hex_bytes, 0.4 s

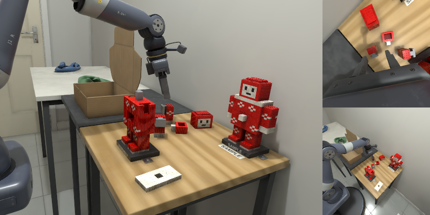R 27 201 801, 27 96 3, 12 0 -99, 54. Base. Camera 321, 2 30 95, 100 -6 0

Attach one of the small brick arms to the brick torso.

87E75988185A76A69E834800800800
